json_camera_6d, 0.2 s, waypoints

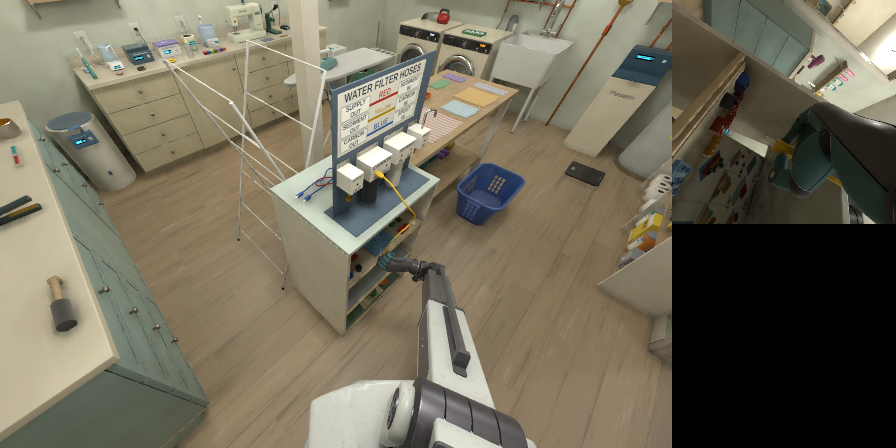R 194 132 1144, -58 -56 59, -80 29 -52, 2, tips 17 31 105, 19 60 104, 6 36 87, -8 32 78, -18 32 70. Base. Head 0 49. Camera 1682, 0 -66 -75
{"arm": {"position": [0.194, 0.132, 1.144], "rotation": [-0.123, 0.777, 0.618, -0.805, 0.286, -0.520], "gripper": 0.002, "thumb": [0.017, 0.031, 0.105], "index": [0.019, 0.060, 0.104], "middle": [0.006, 0.036, 0.087], "ring": [-0.008, 0.032, 0.078], "little": [-0.018, 0.032, 0.070]}, "base": [0.000, 0.000, 0.000], "head": [0.000, 0.849]}

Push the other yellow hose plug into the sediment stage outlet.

{"arm": {"position": [0.194, 0.132, 1.144], "rotation": [-0.123, 0.777, 0.618, -0.805, 0.286, -0.520], "gripper": 0.000, "thumb": [0.017, 0.034, 0.103], "index": [0.019, 0.056, 0.102], "middle": [0.006, 0.036, 0.087], "ring": [-0.008, 0.032, 0.078], "little": [-0.018, 0.032, 0.070]}, "base": [0.000, 0.000, 0.000], "head": [0.000, 0.847]}
